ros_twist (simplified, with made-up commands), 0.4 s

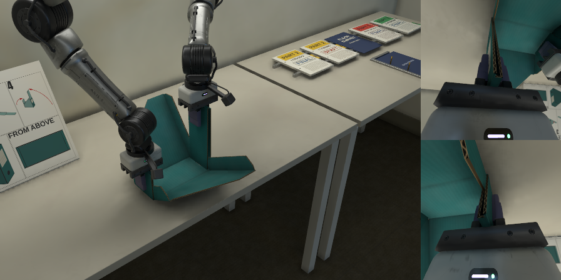R 37 -227 34, 0 0 -100, -18 -98 0, 9. L 71 -41 155, 0 0 -100, -18 -98 0, 13. Base. Camera 745 -829 781, -52 65 -56, 78 63 0

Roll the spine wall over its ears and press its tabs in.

right_twist: {linear: {x: -0.001, y: -0.001, z: 0.007}, angular: {x: 0.00, y: -0.01, z: 0.00}}
right_gripper: {position: 0.035}
left_twist: {linear: {x: -0.001, y: 0.001, z: 0.000}, angular: {x: 0.00, y: 0.00, z: 0.00}}
left_gripper: {position: 0.000}
cmd_vel: {linear: {x: 0.000, y: 0.000}, angular: {z: 0.000}}
